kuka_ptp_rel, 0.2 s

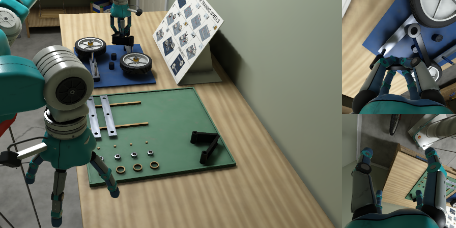R joints 134 57 -115 89 -46 83 130, 460 -210 1175, -1 0 -100, -7 100 0, 126, tips 0 -73 123, 72 0 123, 0 72 123, -72 0 123. L joints 54 110 -91 60 -49 70 -109, 243 786 958, 4 -4 -100, 46 -89 5, 1, tips 0 7 122, 7 0 123, 0 -8 122, -7 0 122. Torso joints 442. Base. Camera 666 -617 1677, -10 79 -61, 98 19 9

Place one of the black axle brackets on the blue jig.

L: PTP_REL {A1 -0.41, A2 -0.21, A3 -0.26, A4 0.27, A5 0.36, A6 -0.75, A7 -0.01}
L: GRIP(0.0)
L: SET_thumb({thumb_x 0.0, thumb_y 0.0, thumb_z -1.0})
L: SET_index({index_x 0.0, index_y 0.0, index_z -1.0})
